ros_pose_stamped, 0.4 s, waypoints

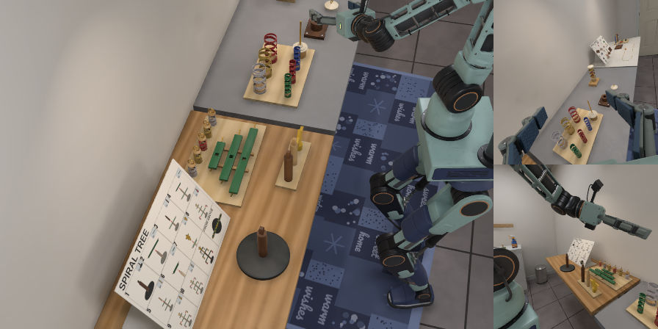R 371 -265 1217, 37 -85 -37, -93 -37 -8, 118. Base. Camera 540 1231 2435, 5 -60 -80, -100 -2 -5
pose: {position: {x: 0.3712, y: -0.2655, z: 1.2174}, orientation: {x: 0.671, y: -0.484, z: 0.482, w: 0.288}}
gripper: {position: 0.1176}
base: {forward: 0.0000, left: 0.0000, turn_left: 0.000}

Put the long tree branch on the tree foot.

pose: {position: {x: 0.4571, y: -0.2444, z: 1.1668}, orientation: {x: 0.729, y: -0.436, z: 0.472, w: 0.235}}
gripper: {position: 0.0490}
base: {forward: 0.0001, left: 0.0001, turn_left: 0.000}
